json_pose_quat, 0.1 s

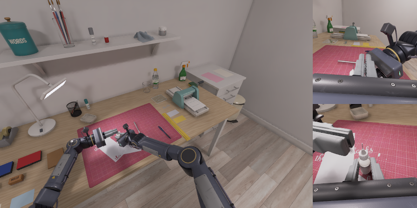R 560 398 776, 36 81 -47, 91 -40 0, 25. L 533 393 855, 68 -73 0, -73 -68 0, 3. Camera 57 23 1500, 76 18 -62, 23 -97 0
{"right": {"position": [0.560, 0.398, 0.776], "rotation": [0.280, -0.720, -0.468, -0.429], "gripper": 0.025}, "left": {"position": [0.533, 0.393, 0.855], "rotation": [0.283, 0.649, -0.284, 0.647], "gripper": 0.003}}

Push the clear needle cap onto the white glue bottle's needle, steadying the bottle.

{"right": {"position": [0.561, 0.399, 0.775], "gripper": 0.023}, "left": {"position": [0.546, 0.404, 0.854], "rotation": [0.282, 0.649, -0.284, 0.647], "gripper": 0.000}}
